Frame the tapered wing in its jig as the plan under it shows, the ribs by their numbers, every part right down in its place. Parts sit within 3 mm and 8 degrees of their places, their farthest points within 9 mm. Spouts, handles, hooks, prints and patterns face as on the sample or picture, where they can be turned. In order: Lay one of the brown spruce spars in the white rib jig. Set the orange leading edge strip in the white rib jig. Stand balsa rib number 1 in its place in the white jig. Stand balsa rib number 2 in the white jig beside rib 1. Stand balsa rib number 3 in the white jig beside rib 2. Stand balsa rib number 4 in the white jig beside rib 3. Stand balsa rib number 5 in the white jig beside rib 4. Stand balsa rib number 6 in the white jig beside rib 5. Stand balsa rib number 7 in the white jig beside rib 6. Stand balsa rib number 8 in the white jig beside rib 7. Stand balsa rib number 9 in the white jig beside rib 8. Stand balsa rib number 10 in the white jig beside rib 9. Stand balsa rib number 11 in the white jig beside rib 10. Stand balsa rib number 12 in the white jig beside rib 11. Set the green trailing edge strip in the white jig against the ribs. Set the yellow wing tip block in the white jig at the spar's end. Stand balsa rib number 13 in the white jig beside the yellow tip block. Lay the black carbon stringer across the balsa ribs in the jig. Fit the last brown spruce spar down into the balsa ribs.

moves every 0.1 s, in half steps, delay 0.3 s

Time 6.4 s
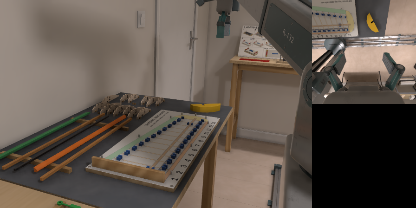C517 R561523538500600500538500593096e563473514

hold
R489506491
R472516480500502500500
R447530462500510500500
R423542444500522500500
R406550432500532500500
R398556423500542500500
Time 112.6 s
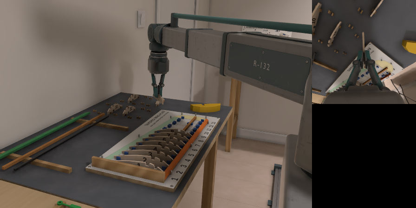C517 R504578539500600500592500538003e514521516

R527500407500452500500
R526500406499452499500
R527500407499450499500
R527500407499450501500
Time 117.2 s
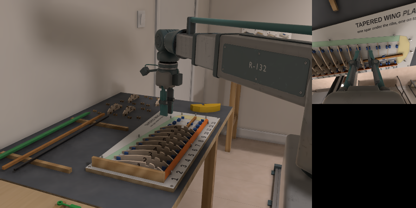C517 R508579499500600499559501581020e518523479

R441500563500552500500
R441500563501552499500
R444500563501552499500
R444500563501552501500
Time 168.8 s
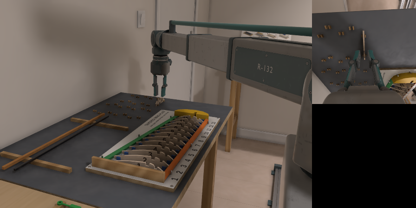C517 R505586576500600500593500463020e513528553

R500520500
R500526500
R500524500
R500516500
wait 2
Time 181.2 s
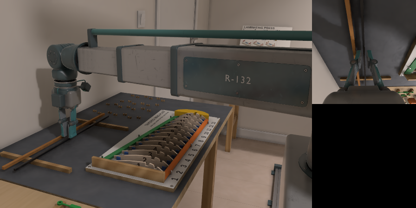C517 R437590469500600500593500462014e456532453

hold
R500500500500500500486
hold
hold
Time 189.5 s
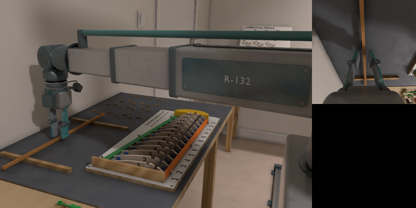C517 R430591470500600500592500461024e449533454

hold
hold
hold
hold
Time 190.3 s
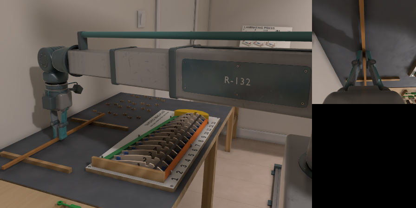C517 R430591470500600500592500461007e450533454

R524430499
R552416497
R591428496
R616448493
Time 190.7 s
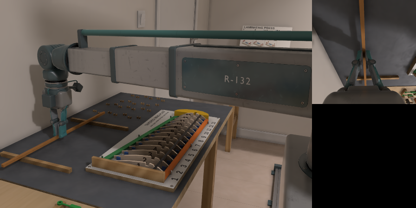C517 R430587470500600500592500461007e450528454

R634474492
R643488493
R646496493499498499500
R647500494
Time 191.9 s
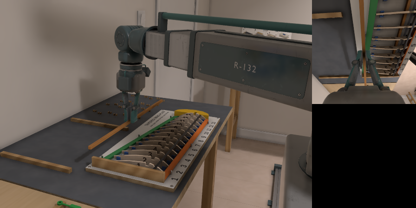C517 R489576467499600499592500462007e508520447

R595530495
R552536497
R521530499
hold
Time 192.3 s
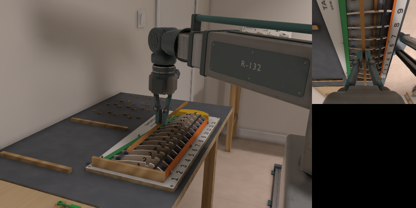C517 R511578466499600499592501462007e526522444

hold
R500502500
hold
hold
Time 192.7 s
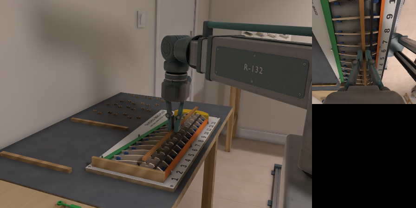C517 R516582466500600500592500462007e528525444

R500508500500498500500
R499514499
R499518499
R499516499
R499514499
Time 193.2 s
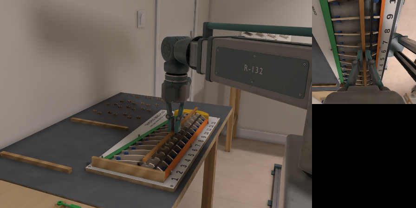C517 R516583466500600500593500462007e528526444

R499512499
R500512500
R500510500
R500508500
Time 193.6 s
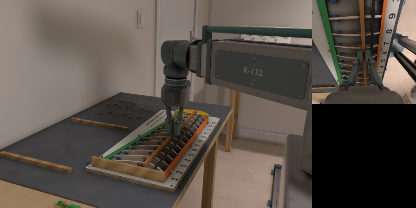C517 R516585465500600500593500463007e528528444

hold
hold
hold
R500502500500500500510
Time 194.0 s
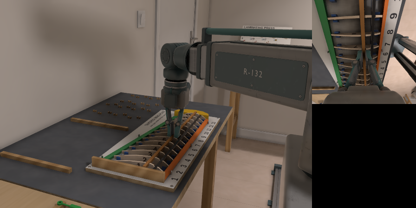C517 R516587465500600500593500463007e528529444

R500502500500500500508
hold
hold
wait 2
R500490500
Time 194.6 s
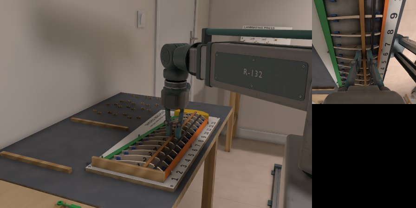C517 R516587465500600500593500463015e528529444

R500474500
R501450499
R503424494
R507406490500500500540
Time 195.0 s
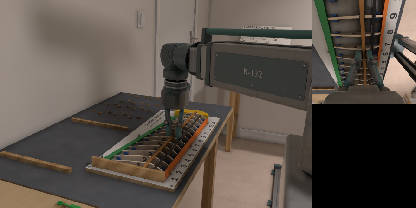C517 R516586465500600500593500463015e528528444

R512392480500500500540
R516392476500500500540
R519396471500500500540
R517412472500500500540
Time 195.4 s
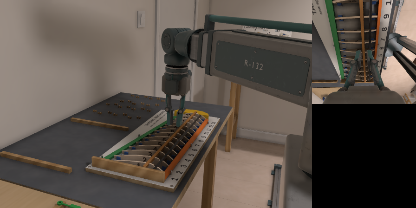C517 R516572464500600500593500463015e529517442

R515432478500500500535
R510454485
hold
hold
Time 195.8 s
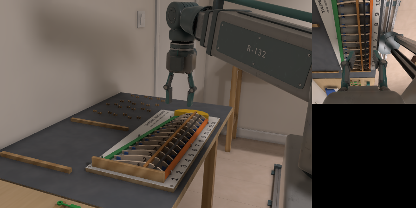C517 R519558460500600501593501463063e531505438

hold
hold
hold
hold
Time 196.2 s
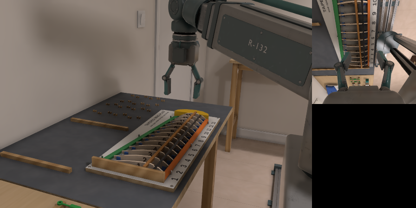C517 R520554459500600501593500463070e532503437

hold
hold
hold
hold
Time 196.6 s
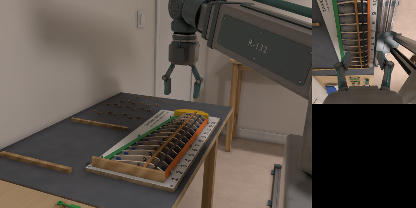C517 R520554459500600500593500463070e532503437

hold
hold
hold
hold
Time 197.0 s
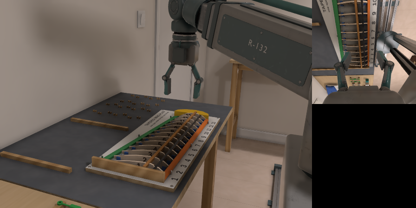C517 R520554459500600500593500463070e532503437

done
